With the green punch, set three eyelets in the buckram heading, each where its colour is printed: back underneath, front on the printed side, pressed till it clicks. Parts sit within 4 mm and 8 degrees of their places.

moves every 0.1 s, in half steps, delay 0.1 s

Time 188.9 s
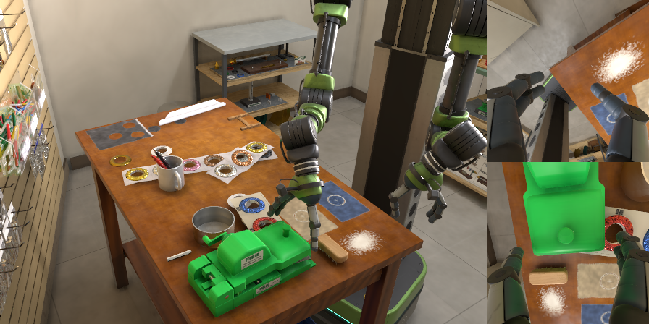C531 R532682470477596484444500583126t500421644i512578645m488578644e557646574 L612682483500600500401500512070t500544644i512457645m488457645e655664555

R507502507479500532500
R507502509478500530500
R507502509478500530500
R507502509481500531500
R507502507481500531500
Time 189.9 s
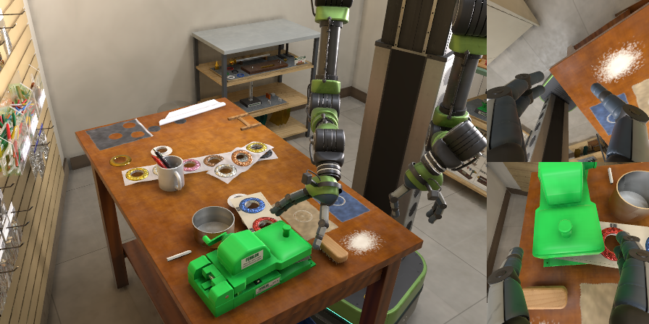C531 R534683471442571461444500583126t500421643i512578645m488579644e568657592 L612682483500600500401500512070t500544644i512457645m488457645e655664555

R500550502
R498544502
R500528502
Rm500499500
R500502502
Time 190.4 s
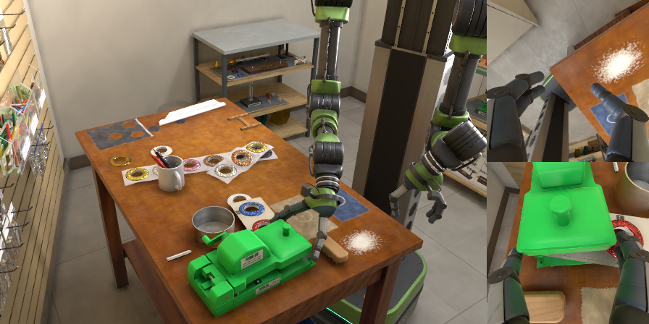C531 R534692471441571461444500583126t500421643i512578645m488579644e568657594 L612682483500600500401500512070t500544644i512457645m488457645e655664555

Rt500508502i500491502m500490503
Rt500512502i500487502m500488503
Rm500489503
Rt500501501i500497500m500490502
Ri500501501m500490502
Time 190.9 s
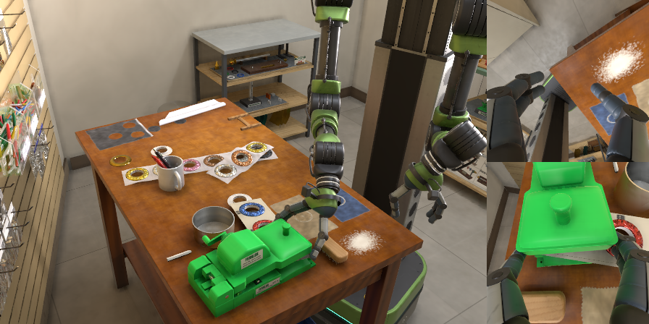C531 R534692471441571461444499583126t500427644i512569646m488575645e568657593 L612682483500600500401500512070t500544644i512457645m488457645e655664555

Rt500507502i500496501m500494502
Rt500513503i500492502m500493503
Rt500514503i500490502m500493503
R498494502m500491504
R496476503
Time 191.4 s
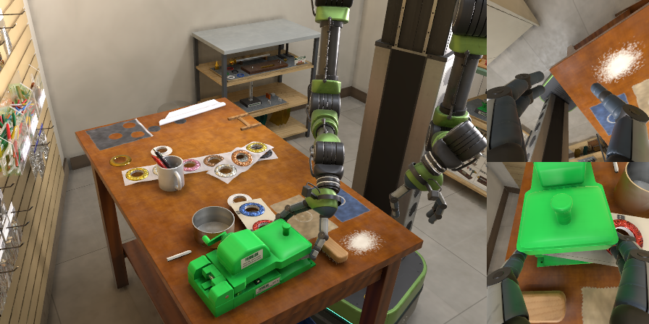C531 R534691471441571461444499583125t500429645i512569646m488573645e568657593 L612682483500600500401500512070t500544644i512457645m488457645e655664555

R490446500t500510503m500492503
R483410495500500498500
R474384490500500498500
R465374483500500498500
R454376475502500498500
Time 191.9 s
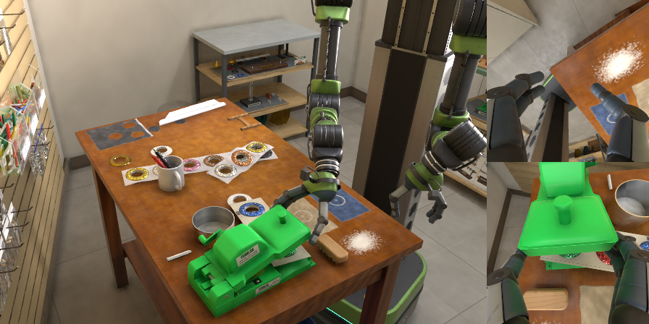C531 R532676470443572461444500583120t500429645i512569646m488565648e567656590 L612682483500600500401500512070t500544644i512457645m488457645e655664555

R445382470
R436386464502502498500
R427394459502502498500
R420402454
R413412451504500499500
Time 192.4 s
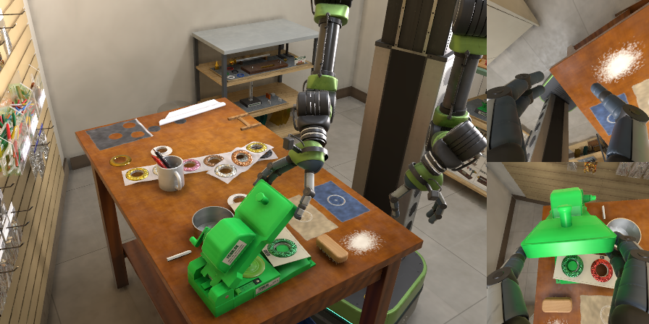C531 R519651461445574461444502583120t500429645i512569646m488564648e560648576 L612682483500600500401500512070t500544644i512457645m488457645e655664555

R406424446504500499500
R400432443504500499500
R395444440504500499500
R393456438504500499500
R395470440
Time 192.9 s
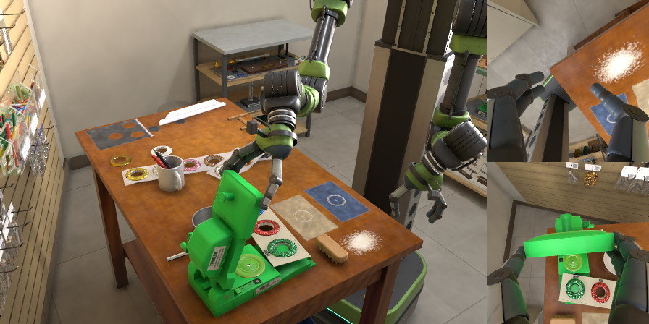C531 R499635447446576462445502583122t500429645i512569646m488568647e548630559 L612682483500600500401500512070t500544644i512457645m488457645e655664555

R402482443504498501500t500509502m500492502
R413492451
R431498460
R452500475t500505502i500495502m500495502
R474500490t500501501i500499500m500500501
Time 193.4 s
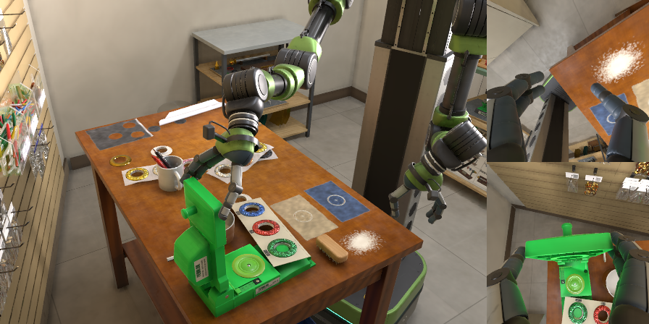C531 R480632435447577464445502584123t500428644i512568646m488569647e536607548 L612682483500600500401500512070t500544644i512457645m488457645e655664555

Rt500499500i500502500m500502500
R494502503502498502500t500498501i500503500m500503500
Rt500498501i500504500m500504499
Rt500495500i500507499m500507498
Rt500490495i500511495m500513492
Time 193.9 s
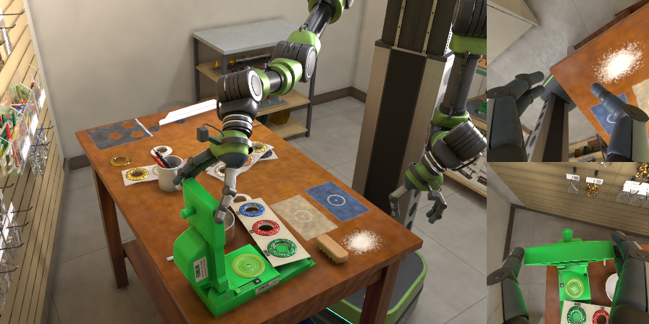C531 R478632434447577464444501583126t500423643i512573646m488574646e534601546 L612682483500600500401500512070t500544644i512457645m488457645e655664555

Rt500491495
Rt500493496m500505497
Rt500499500
Rt500502501m500498501
hold
Rt500502501
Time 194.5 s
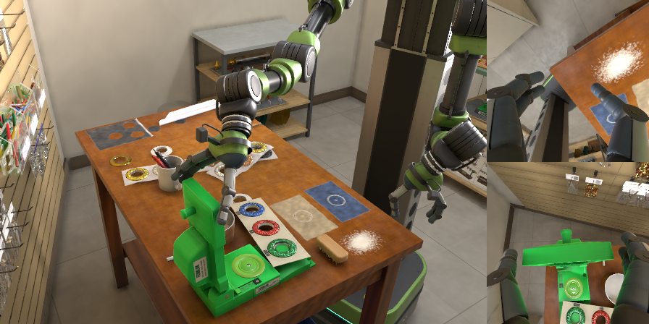C531 R478632434447577464444500583126t500415640i512583641m488583641e534601546 L612682483500600500401500512070t500544644i512457645m488457645e655664555

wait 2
L480498499500504500500t500492490i500508490m500507490
L455500495498506498500t500488485i500512485m500512485
L420502490497510496500t500489487i500511487m500511487
L395504486495514495500t500489493i500510493m500510493
L378502485495518495500t500490498i500510498m500510498
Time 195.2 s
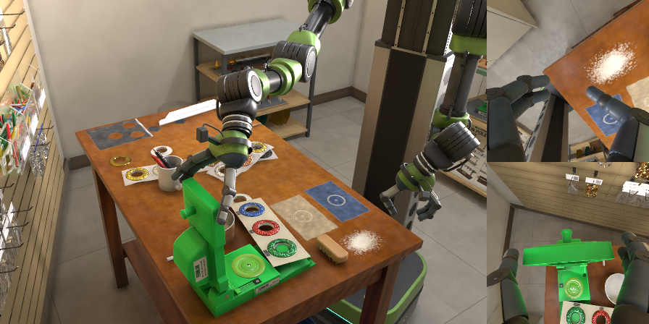C531 R478632434447577464444500583126t500416640i512583641m488583641e534601546 L605682482501600499401501515047t500533632i512469633m488469632e653664551

L372502484495518497500i500507500m500507500
L372502484495518497500t500495498i500504499m500503499
L372502484495518497500t500497500i500503500m500503500
L372502484495518497500t500495498i500504499m500503499
L372502484495518497500t500490495i500508497m500508497
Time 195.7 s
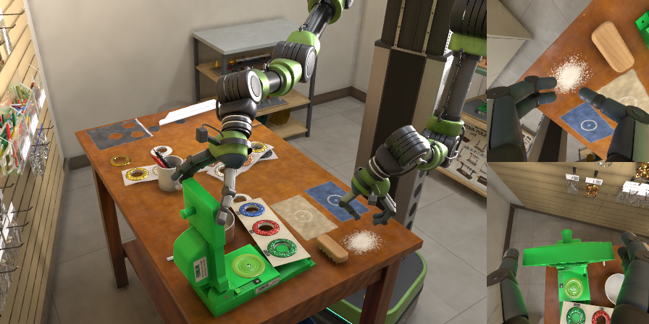C531 R478632434447577464444500583126t500416640i512583641m488583641e534601546 L577683477506600495404507529028t500523629i512478630m488478630e641661536

L372502484495518497500t500499500i500501500m500501500
L372502484493520497500t500494498i500505499m500505499
L372502484493520497500t500504503i500498502m500499502
L374502481495518497500
L374502483495518497500
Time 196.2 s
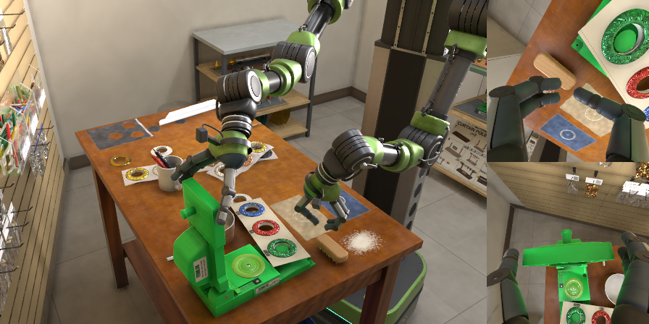C531 R478632434447577464444500583126t500416640i512583641m488583641e534602546 L548684473509599491410512542016t500516627i512483629m488483629e621653524

L380502483495518497500
L399500486496514499500m500499500
L423500490496510499500
R503496504 L457498495498506500500
L484498499
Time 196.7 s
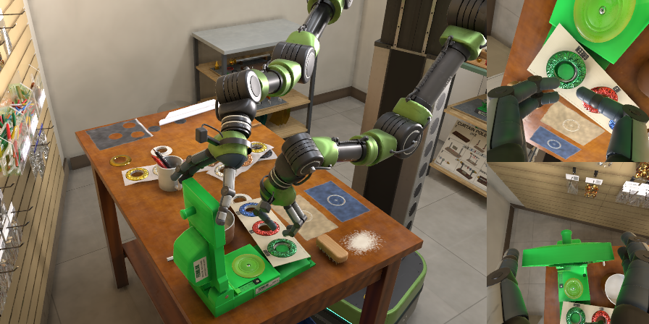C531 R478633434447577464444500583126t500416640i512583641m488583641e535602547 L523685469511599487416516552022t500520629i512481631m488481630e602639516

hold
hold
hold
hold
hold
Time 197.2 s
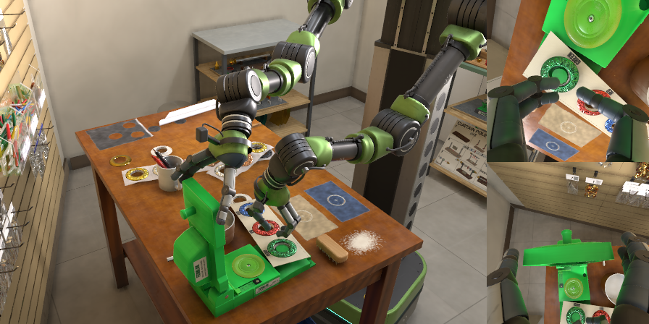C531 R478632434447577464444500583126t500416640i512583641m488583641e535602546 L520685468511599487417516553022t500520629i512481631m488481630e600638516

L502514500
L502528500
L502540500
L500540502
L500534502
L500524502
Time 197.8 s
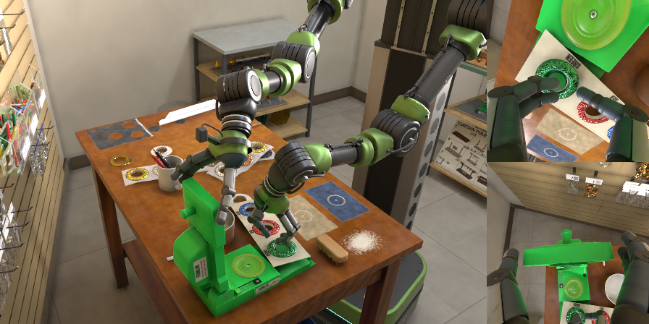C531 R478632434447577464444500583126t500416640i512583641m488583641e535602546 L520691468511599487417516553022t500520629i512481631m488481630e601638516

L504512499
L506504497
L508500497
L508498497
hold
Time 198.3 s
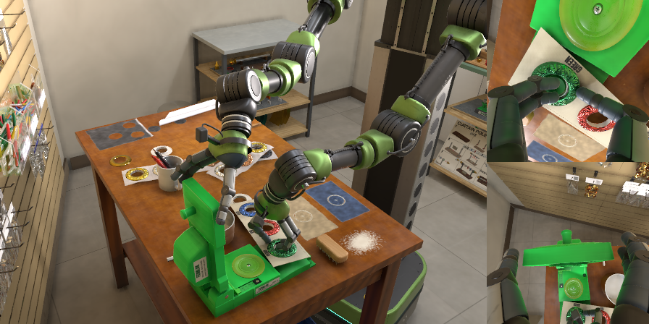C531 R478632434447577464444500583126t500416640i512583641m488583641e535602546 L521695468511599487417516553022t500520629i512481631m488481630e601638515

hold
hold
L501486504
L501472504t500504500i500495500m500495500
L509456505t500513500i500487500m500487500
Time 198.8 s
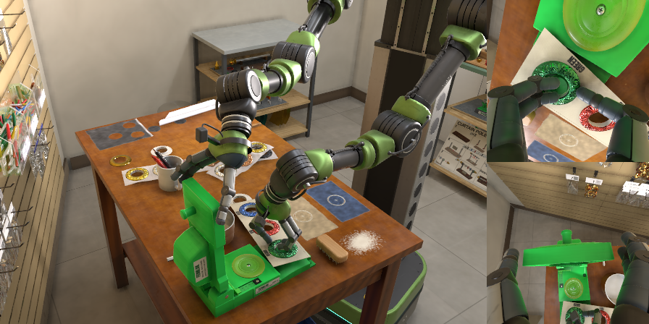C531 R478632434447577464444500583126t500416640i512583641m488583641e535602546 L522694467511599487417516553022t500520629i512481631m488481630e601639515

L525450506500496502500t500520511i500479511m500479511
L565458512503490504500t500516513i500484513m500484513
L600472519503486504500t500509511
L625484521505484503500t500506506i500495505m500495505
L633490522505482503500m500497503
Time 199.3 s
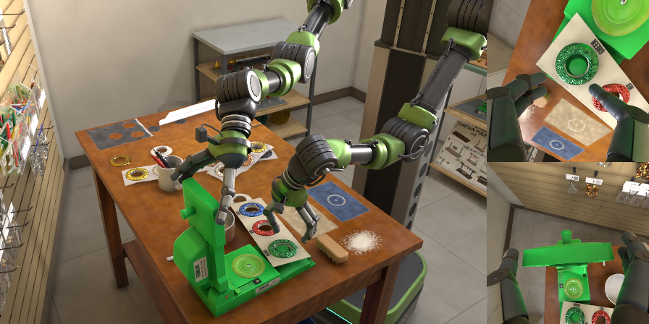C531 R478632434447577464444500583126t500416640i512583641m488583641e535602546 L533685470509599488413514548064t500541642i512460643m488460643e609645518

L633494524505480505500
L633496524505480505500i500499501
L633498524505480503500
L633496524507482503500
L631496524507482503500
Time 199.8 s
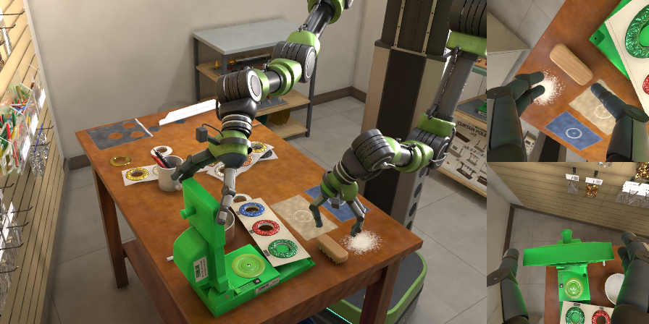C531 R478632434447577464444500583126t500416640i512583641m488583641e534601546 L563684475505600493407508535070t500544644i512457645m488457645e631658529

L631494524505482503500
L631494524505480503500
L631492524505480503500
L631492524505482503500
L627494522505482503500
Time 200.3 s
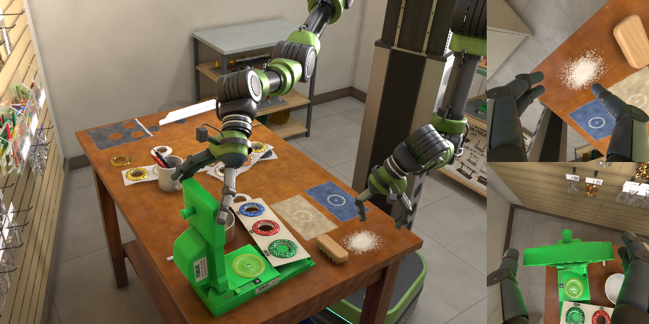C531 R478632434447577464444500583126t500416640i512583641m488583641e534601546 L592682480502600497402503521070t500544644i512457645m488457645e648663543

L606496518505484503500
L581496514504488501500
L546498509502494500500
L521498505
hold
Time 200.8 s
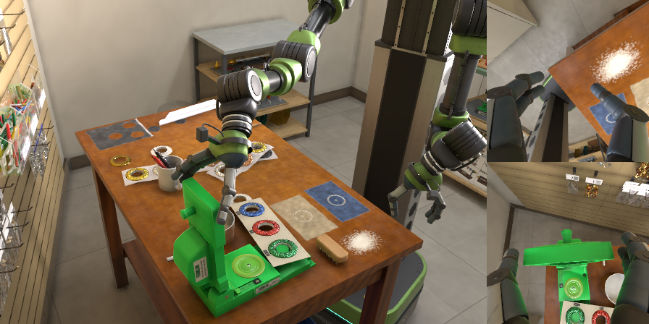C531 R478632434447577464444500583126t500416640i512583641m488583641e534601546 L611682483499600500401499512070t500544644i512457645m488457645e655664555

hold
hold
R503492504
R505488503t500507504i500496503m500498502
R505488503t500514505i500489505m500490505
Rt500514504i500488505m500489505
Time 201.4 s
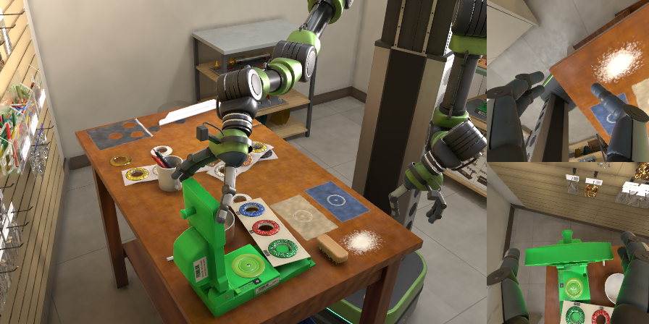C531 R478631434447577464444500583126t500419642i512582642m488582642e534601546 L612682483500600500401500512070t500544644i512457645m488457645e655664555

Rt500511502i500489503m500489504
R501498504t500501501i500492502m500491502
Ri500494501m500498501
Rt500504501i500499501m500498501
Rt500510502i500498501m500497501
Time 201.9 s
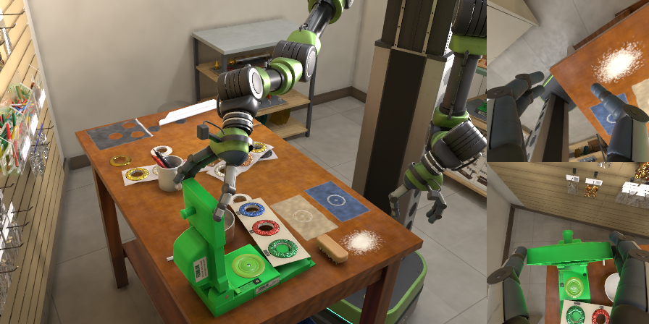C531 R478631434447577464444500583126t500427645i512568647m488571646e535601546 L612682483500600500401500512070t500544644i512457645m488457645e655664555

Rt500513503i500496502m500494502
Ri500494501m500493502
Rt500509502
hold
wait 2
R517498516
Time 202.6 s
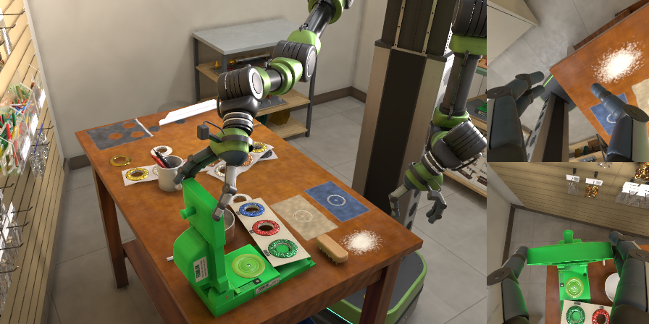C531 R478631433447577464444500583122t500430645i512568646m488571646e535601546 L612682483500600500401500512070t500544644i512457645m488457645e655664555

R537500531
R566504548498500502500
R589510563
R600520571499500504500
R603530573
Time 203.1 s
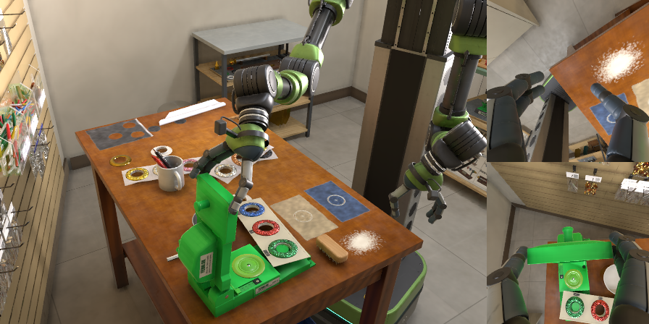C531 R488631440446576463444500583122t500430645i512569646m488571646e540616551 L612682483500600500401500512070t500544644i512457645m488457645e655664555

R600544571498500502500
R596554568
R591564567498500502500
R585574562
R580584558498502502500
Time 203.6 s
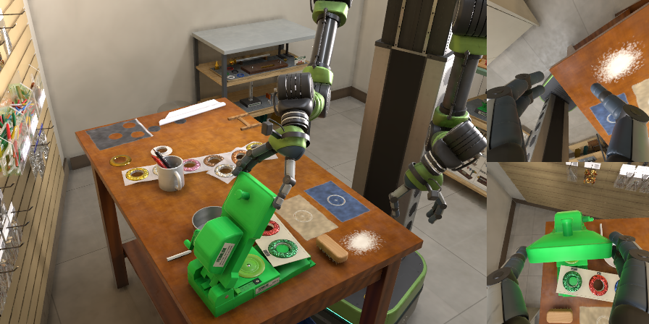C531 R511641455445574462443500582122t500430645i512569646m488570646e554638565 L612682483500600500401500512070t500544644i512457645m488457645e655664555

R573590553498502502500
R564600549
R557606542498502500500
R548612537496502501500i500493503m500495502
R539616530496502501500
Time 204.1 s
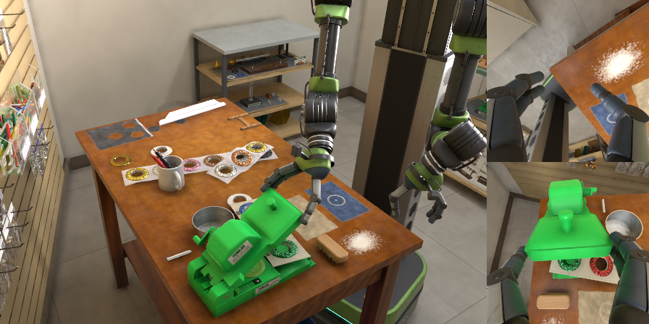C531 R527662466443573461443499582122t500430645i512569646m488570647e564652582 L612682483500600500401500512070t500544644i512457645m488457645e655664555

R530614524496502503500
R521606519
R512584512
R506560509t500507503i500494502m500497501
R503532506t500502501i500498501m500499500
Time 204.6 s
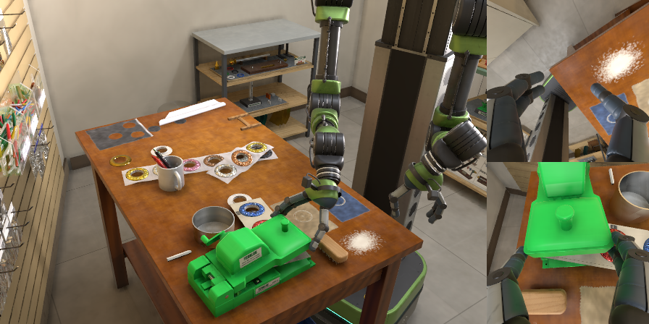C531 R533686471441571461444499583122t500430645i512570647m488570647e568657592 L612682483500600500401500512070t500544644i512457645m488457645e655664555

R501512504t500499500i500501500m500501500
Rt500498500i500502500m500502500
Rt500497500i500503500m500504500
Rt500497500i500504499m500505499
Rt500493499i500505499m500508497
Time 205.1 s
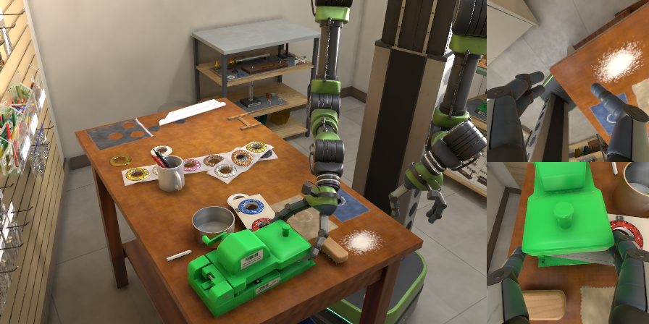C531 R534690471441571461444499583126t500426644i512572647m488572647e568657593 L612682483500600500401500512070t500544644i512457645m488457645e655664555

Rt500495499m500507496
Rt500498499i500502499m500507496
Rt500501500
Rm500503498
Rm500499500
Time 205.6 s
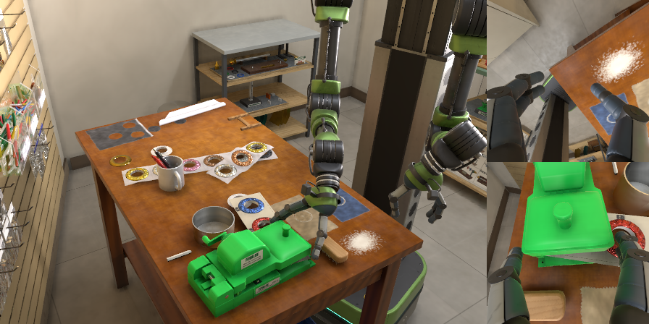C531 R534690471442571461444500583126t500421644i512577645m488581643e568657593 L612682483500600500401500512070t500544644i512457645m488457645e655664555

Rm500498501
Rm500497501
Rm500498501
hold
Rm500499501
hold
R500496502
R498490502503500495500
R498478500506500489500
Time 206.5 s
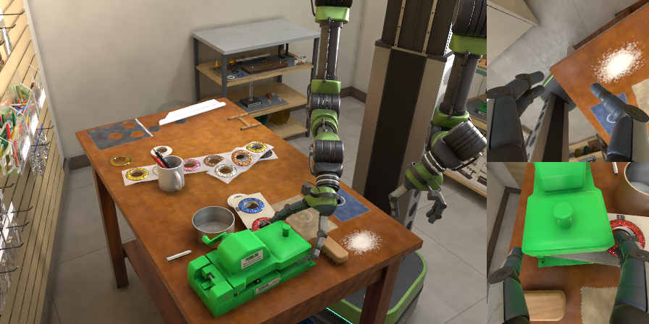C531 R534690471442571461444500583126t500422644i512577645m488580643e568657593 L612682483500600500401500512070t500544644i512457645m488457645e655664555

R498464500513500478500m500499501
R498454500518500471500t500504502i500496502m500495503
R496458501523500466500t500512502i500488502m500487503
R494470499525500464500m500486502
R493482497525500464500t500513500i500488500m500489500
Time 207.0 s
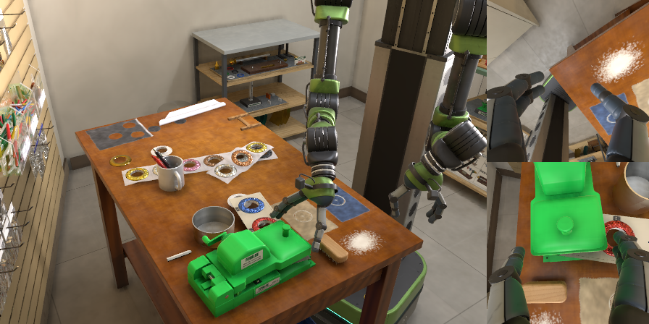C531 R534684471454583469444500583126t500426645i512573646m488574646e565654586 L612682483500600500401500512070t500544644i512457645m488457645e655664555

R491488497523500464500t500511500i500490500m500489500
R491490497523500464500t500511500i500489500m500489500
R491492497525500464500t500502500i500499500m500498500
R491494497525500464500t500512501i500492501m500491501
R491496497523500466500t500504500i500496500m500496500
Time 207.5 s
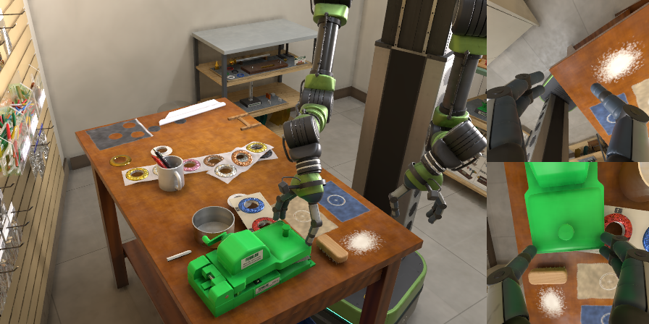C531 R532681470479597486444500583096t500443646i512556647m488557647e557646574 L612682483500600500401500512070t500544644i512457645m488457645e655664555

R491496497518500471500i500497499
R496496499513500478500t500500499i500500499
Rt500513499i500492500m500491500
R500496502503500495500t500500499i500499500m500500499
Rt500497500m500501500
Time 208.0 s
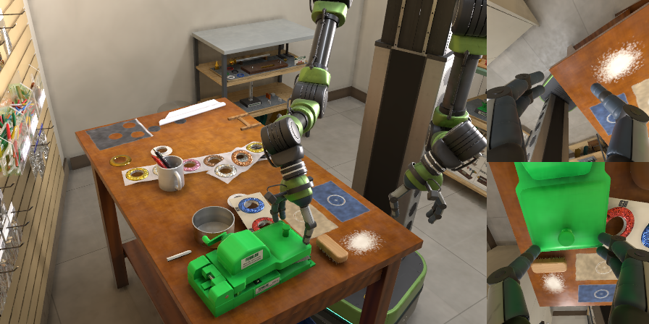C531 R531681470500600499444500583083t500450646i512551647m488551647e551638565 L611682483500600500401500512070t500544644i512457645m488457645e655664555

R500500502
R501508504m500502500
R501518506i500501500
R501526508t500499500
R501528508
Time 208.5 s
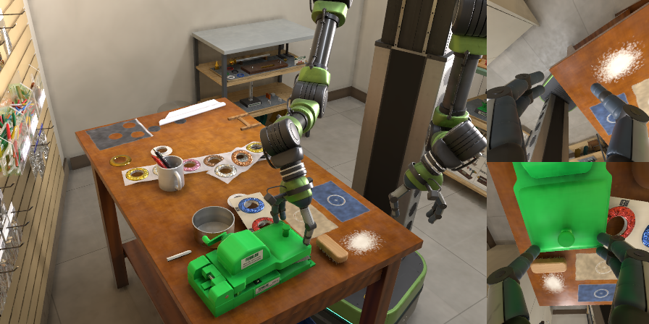C531 R532682470500600500444500583086t500448646i512551647m488552647e551638565 L612682483500600500401500512070t500544644i512457645m488457645e655664555

R501532508
R502540510
R502550512
R502556512
R502558514i500497501
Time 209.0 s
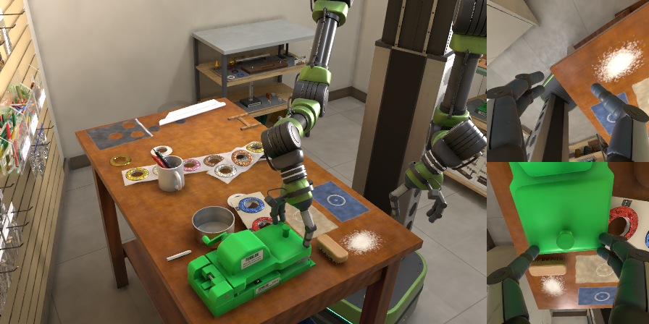C531 R532684470499600499444500583089t500447645i512554646m488552645e551637565 L612681484500600500401500512070t500544644i512457645m488457645e655663555

Rm500499502
Ri500496501
hold
Ri500495502m500499503
R502552512
R502534510
R501514508i500495502
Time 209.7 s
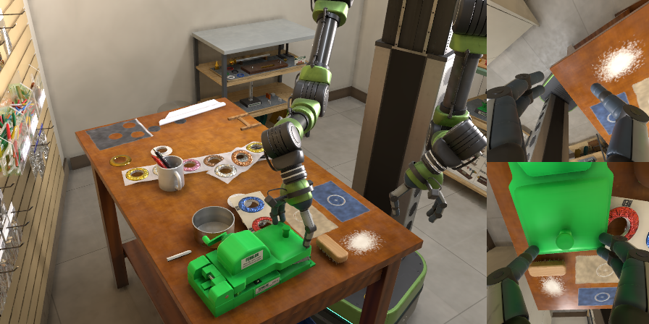C531 R532684470498600500444499583089t500446645i512554646m488552646e551637565 L612681484500600500401500512070t500544644i512457645m488457645e655663555

R501494506t500501501i500495501
R501476504t500497501i500500501m500505502
R503474504494500503500t500487501i500510501m500516501
R505478503491500509500t500479500i500522500m500521499
R507492505486500516500t500479497i500523497m500521496
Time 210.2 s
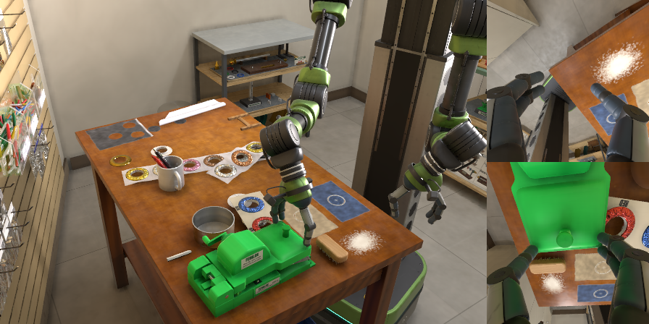C531 R531682470499600500444499583097t500442646i512554648m488557649e551638566 L611682483500600500401500512070t500544644i512457645m488457645e654664554

R507496505483500523500i500516496
R505500505480500527500m500506497
R505500505479500532500
R505500505479500532500
R507500507479500532500
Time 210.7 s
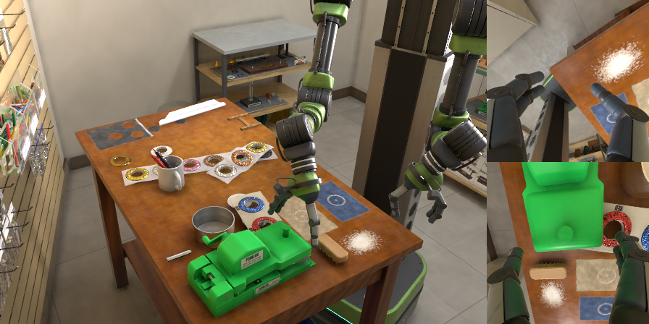C531 R532681470482597487444500583126t500421643i512577645m488577645e556645573 L612681483500600500401500512070t500544644i512457645m488457645e655664555

R507500507479500532500
R507502505479500532500
R507502505479500532500
R505502505481500531500
R505500505481500531500
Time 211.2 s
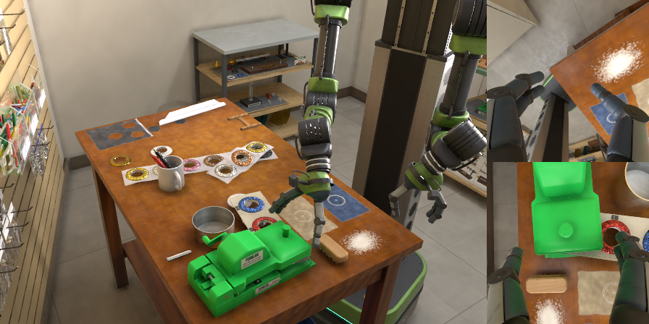C531 R533681471459587472444500583126t500421643i512578645m488578644e563653583 L612681483500600500401500512070t500544644i512457645m488457645e655664555

R505500505480500529500
R505500505484500525500
R503504506487500518500
R503520504
R500538502
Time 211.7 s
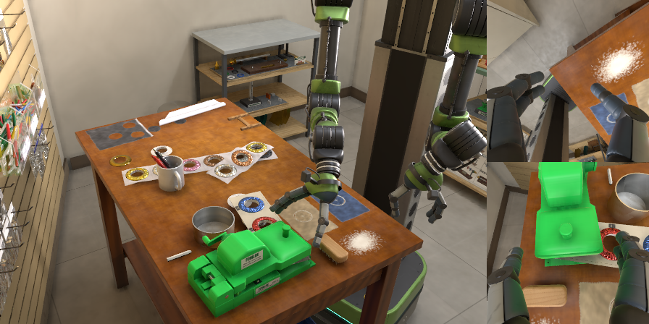C531 R534681471443572461444500583126t500421643i512578645m488578644e567657591 L612681483500600500401500512070t500544644i512457645m488457645e655664555

R500548502
R500548502
R501534504
hold
hold
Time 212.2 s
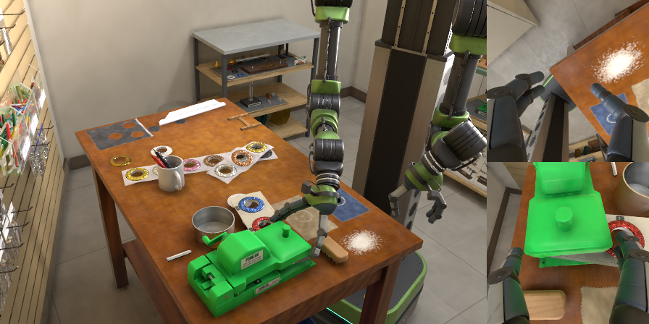C531 R534690471441571460444500583126t500421643i512578645m488578644e568657593 L611682483500600500401500512070t500544644i512457645m488457645e655664555

R500500502t500504502i500495502m500497502
Rt500512502i500487502m500489502
hold
Rt500504501i500494501m500490502
Rt500498501i500501501m500493501
